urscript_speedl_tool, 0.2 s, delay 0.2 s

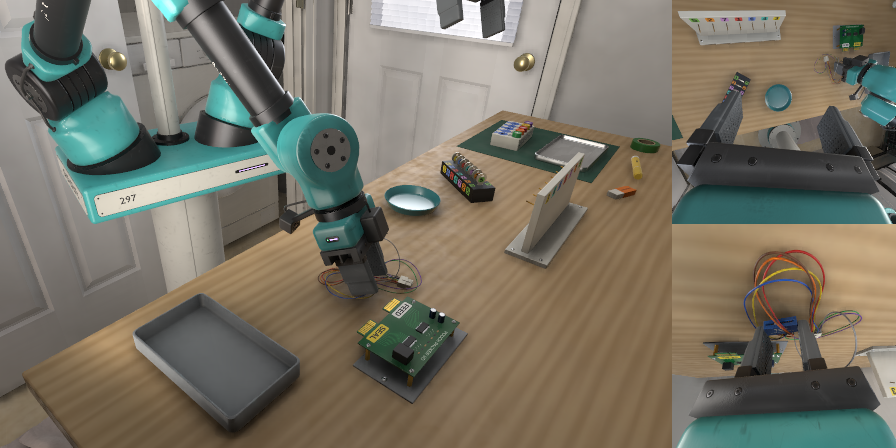R 55 376 496, 37 92 -15, 37 0 93, 34. L 222 83 786, 12 87 -49, -82 -18 -54, 94. Camera 406, 2 51 86, 100 -3 0

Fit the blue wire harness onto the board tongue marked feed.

speedl(in_tool([-0.025, -0.025, -0.056, 0.34, 0.10, 1.09]), a=5) # right
rq_move(252) # right
speedl(in_tool([0.000, 0.000, 0.000, 0.00, 0.00, 0.00]), a=5) # left
rq_move(0) # left
